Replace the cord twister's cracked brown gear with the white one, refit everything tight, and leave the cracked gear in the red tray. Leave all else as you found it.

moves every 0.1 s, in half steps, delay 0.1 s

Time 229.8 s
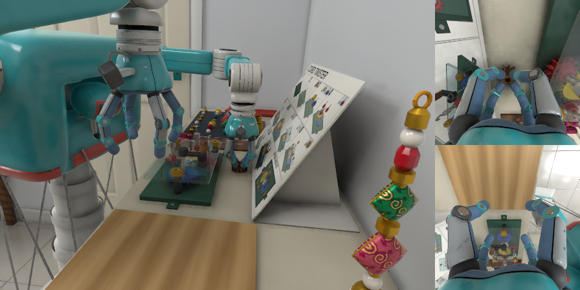C520 R473538351500600500439500579080t500453623i546500623m500546623r454500623e429502297 L516575417500600500421500438014t500514621i514500621m500487620r486500620e508519489

Lt500484490i476500484m500523485r523500485
Lm500524484r524500484
Lt500483490i475500483m500525483r525500483
Lt500482489i474500482m500526482r526500482
Lt500481488i473500480m500527481r527500481
L499496501i472500479m500528479r528500480
L499490501t500480487i471500478r528500479
L500480500t500479486i470500477m500529477r529500478
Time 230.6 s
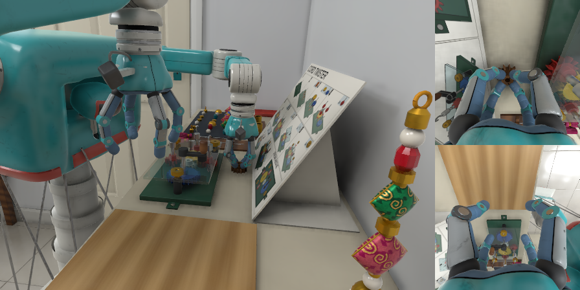C520 R473538351500600500439500579080t500453623i546500623m500546623r454500623e429502297 L516575417500600500421500438013t500514621i514500621m500487621r487500620e508519489

L499470499i469500476m500530476r530500477
L499462501t500478485i469500475m500531475r531500476
L500454508t500478484i468500474r532500475
L502448518t500477483i467500473m500532473r532500474
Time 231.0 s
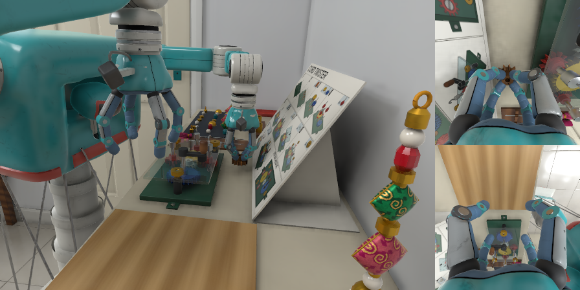C520 R473538351500600500439500579080t500453623i546500623m500546623r454500623e429502297 L516568417500600500421500438013t500513621i513500621m500487620r487500620e508516489

L505450532t500476483i467500472m500533472r533500473
L511460549t500476482i466500471m500534471r533500472
L516470570i465500470m500534470r534500471
L520478589t500475481i465500469m500535469r535500470
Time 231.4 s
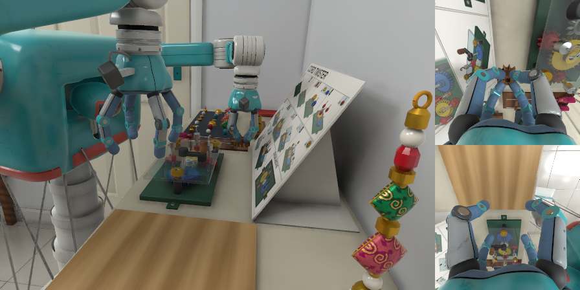C520 R473538351500600500439500579080t500453623i546500623m500546623r454500623e429502297 L518559425500600499421500438013t500513621i513500620m500487620r487500620e508511496

L524486603t500474480i464500467m500535468r535500468
L525490610t500474479i464500466m500536466r536500467
L527492611t500473479i463500465m500537465r536500466
L528492615
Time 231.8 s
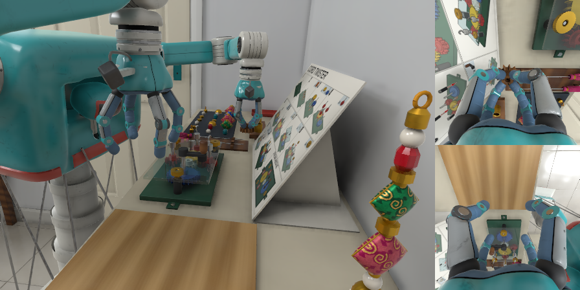C520 R473538351500600500439500579080t500453623i546500623m500546623r454500623e429502297 L524557448500600499421500438013t500513620i513500620m500487620r487500620e506509516

L527492614
L525494615
L527494614503500500500
L528492615e452482570
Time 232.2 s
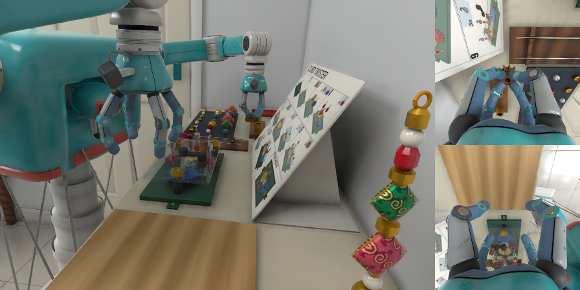C520 R473538351500600500439500579080t500453623i546500623m500546623r454500623e429502297 L530556473500600499421500438013t500513620i513500620m500487620r487500620e498508536

L528492613504500498500
L527492614506500497500
L527494611508500497500
L527492611508500497500
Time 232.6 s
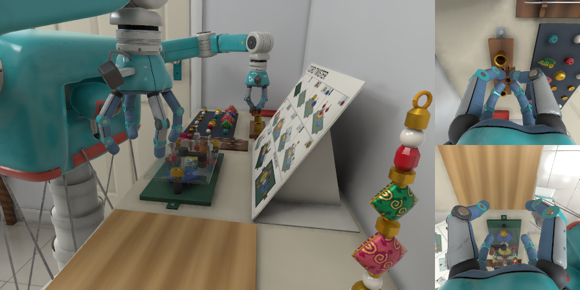C520 R472538351500600500439500579080t500453623i546500623m500546623r454500623e429502297 L536555499501600503421503438013t500513620i513500620m500487620r487500620e488504550

L527492614510500496500
L528492615511500494500
L528494613511500497500
L529494611511500497500
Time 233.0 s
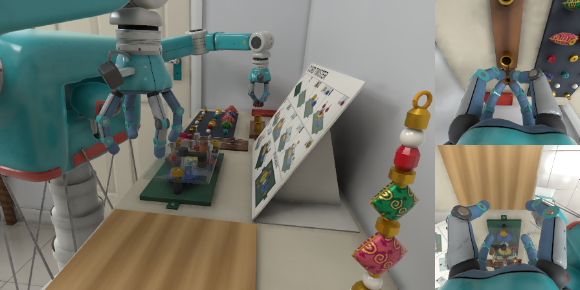C520 R472538351500600500439500579080t500453623i546500623m500546623r454500623e429502297 L542554524504599510422510439013t500513620i513500620m500487620r487500620e479502557

L528494613510500496500
L527492614510500496500
L525496610
L525500604504500498500
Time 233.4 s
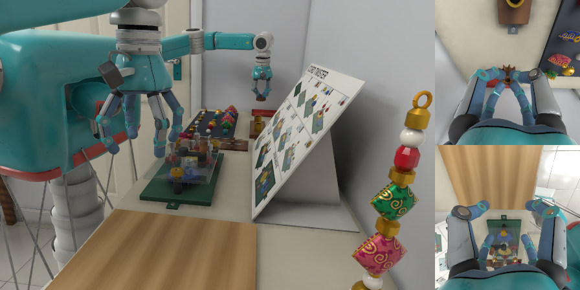C520 R472538351500600500439500579080t500453623i546500623m500546623r454500623e429502297 L548553549506598517422516440013t500513620i513500620m500487620r487500620e475502560

L523510591i463500464r537500466
L519518573
L513528553
L508536535
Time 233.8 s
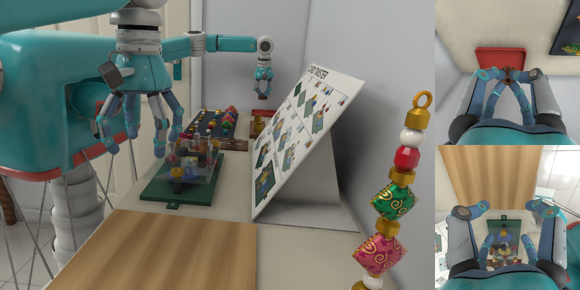C520 R472538351500600500439500579080t500453623i546500623m500546623r454500623e429502297 L553556567507598518422516440013t500513620i513500620m500487620r487500620e476504560

L503538520
L502532507
L500516500
hold
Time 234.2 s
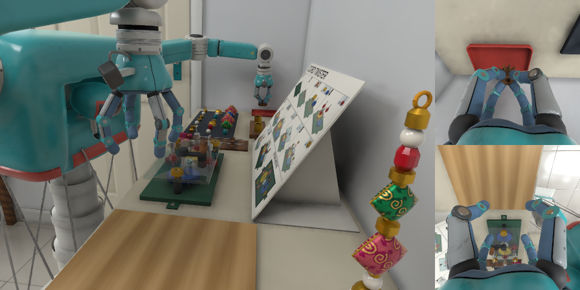C520 R472538351500600500439500579080t500453623i546500623m500546623r454500623e429502297 L554564571507598518422517440013t500513620i513500620m500487620r487500620e478507560

hold
hold
hold
L496508499e497494500
L493520499
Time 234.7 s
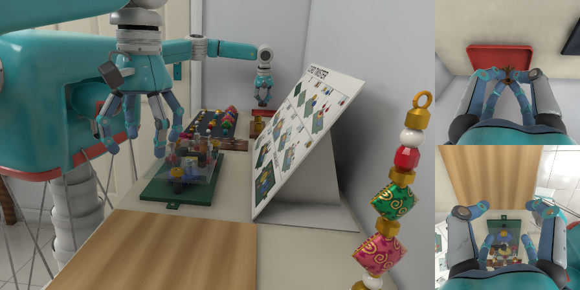C520 R472538351500600500439500579080t500453623i546500623m500546623r454500623e429502297 L554565571507598518422517440013t500513620i513500620m500487620r487500620e478508560

L496528499
L497532500
L497526500
L497514500t500479485i469500475m500531475r530500476
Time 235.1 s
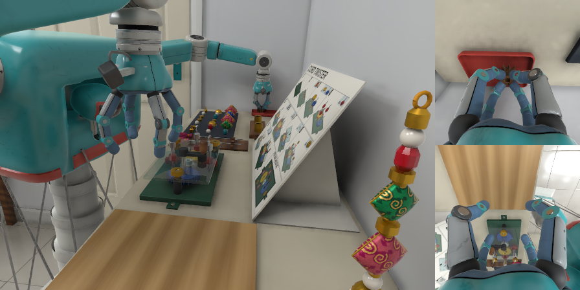C520 R473538351500600500439500579080t500453623i546500623m500546623r454500623e429503297 L553571571507598519422517440013t500513620i513500620m500487620r487500620e477508560

Lt500492496i487500494m500512494r512500494
L500500500t500501500i501500500m500499500r499500500
Lt500502500i502500500m500498500r498500500
Lt500503500i503500500m500498500r498500500
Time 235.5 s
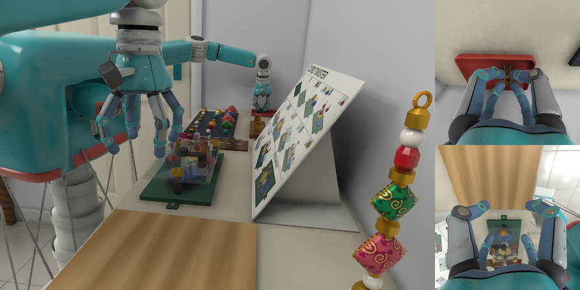C520 R472538351500600500439500579080t500453623i546500623m500546623r454500623e429503297 L553573571507598519422517440016t500515621i515500621m500485621r485500621e477509560

Lt500504500i503500500m500497500r497500500
Lt500508501i508500501m500492501r492500501
Li508500501m500492501
Lt500506502r493500502
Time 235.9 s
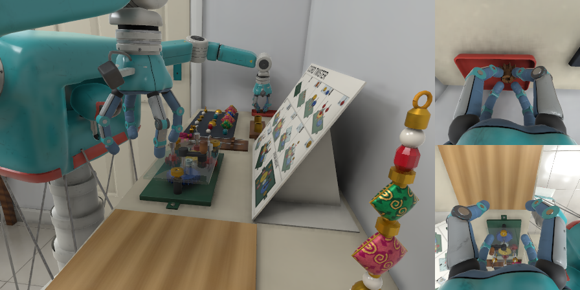C520 R472538351500600500439500579080t500453623i546500623m500546623r454500623e429503297 L553573571507598519422517440027t500521621i520500622m500480622r480500621e478509560

Lt500504502i504500501m500496501
L499496501r497500501
L497490500m500498501
L497480500
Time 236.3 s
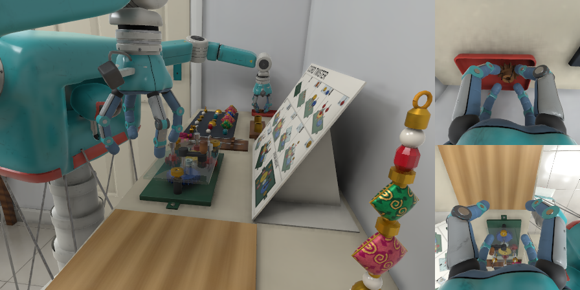C520 R473538351500600500439500579080t500453623i546500623m500546623r454500623e429503297 L553573571507598519422517440037t500526623i525500623m500475623r475500623e477509560

L499464499
L497452494
L490446482
L484444468
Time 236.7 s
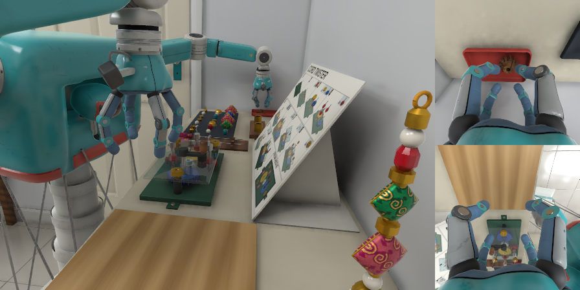C520 R473538351500600500439500579080t500453623i546500623m500546623r454500623e429503297 L553565570507598518422517440038t500526623i525500623m500475623r474500623e477507560

L478444451497500500500
L470448433493500502500t500505500i505500500m500495500r495500500
L463452417490500504500t500513500i514500500m500487500r487500500
L460454406489500506500t500520500i521500500m500480500r480500500
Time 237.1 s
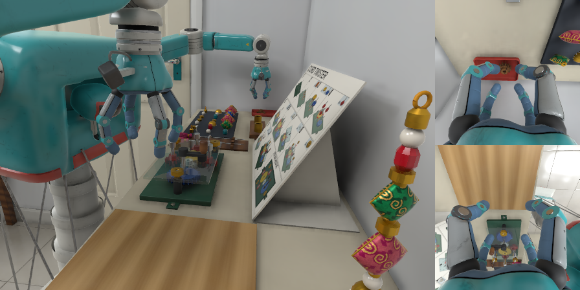C520 R472538351500600500439500579080t500453623i546500623m500546623r454500623e429503297 L548554557506599515422514439042t500528623i527500623m500472623r472500623e473502562

L457456401487500505500m500483500r483500500
L457456403486500506500
L458458405486500506500
L463464415487500505500
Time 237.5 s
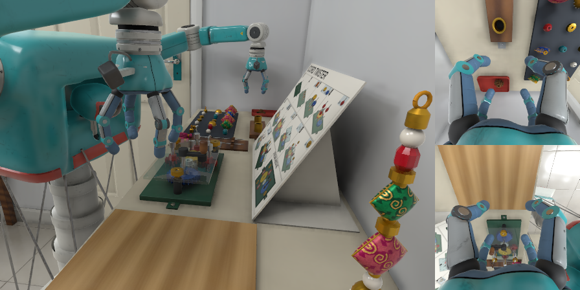C520 R472538351500600500439500579080t500453623i546500623m500546623r454500623e429503297 L539544535502600506421505439078t500546623i546500623m500455623r455500623e471498562

L473474438492500503500
L482484464494500503500
L493490485
hold
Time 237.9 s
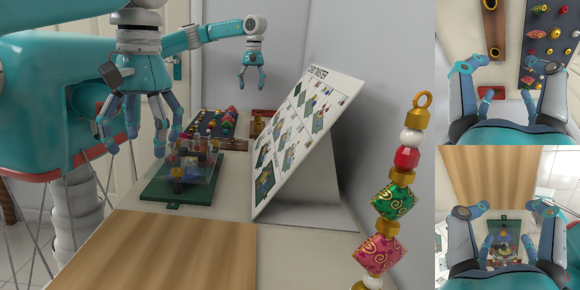C520 R472538351500600500439500579080t500453623i546500623m500546623r454500623e429503297 L534540523500600500421500438079t500546623i547500623m500454623r454500623e472498561

hold
hold
hold
hold
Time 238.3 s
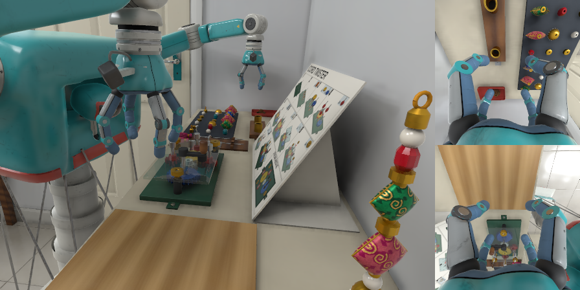C520 R472538351500600500439500579080t500453623i546500623m500546623r454500623e429503297 L534540523500600500421500439079t500546623i547500623m500454623r454500623e472498561

hold
L497498500
hold
hold
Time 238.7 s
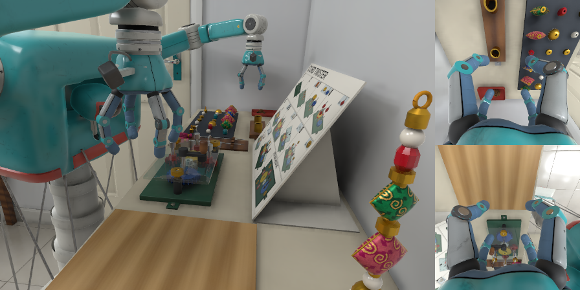C520 R472538351500600500439500579080t500453623i546500623m500546623r454500623e429503297 L534540523500600500421500439079t500546623i547500623m500454623r454500623e472498561

done
